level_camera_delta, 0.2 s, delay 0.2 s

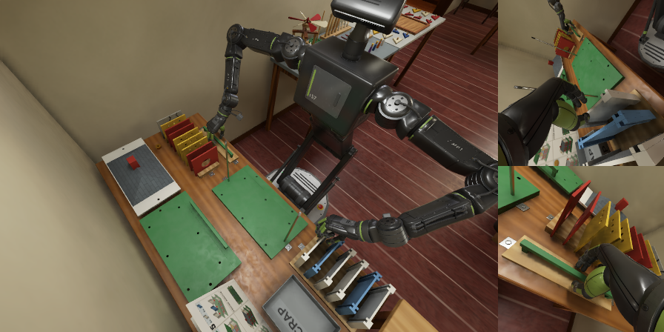R -137 907 806, 0 100 -1, -77 -1 -64, 28, tips 15 26 124, 24 68 125, 6 68 125, -10 40 66, -21 39 59. L 296 777 245, -32 91 -25, 65 3 -76, 19, tips 15 -30 124, 24 -64 125, 6 -64 125, -10 -40 66, -21 -39 60. Base. Camera 939, 3 82 57, 100 -4 0

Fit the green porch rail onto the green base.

R500503500500500500501t500500500i500500500m500500500r500500500l499500500 L500500500500500500501t500500500i500500500m500500500r499500500l500500500 B500500500
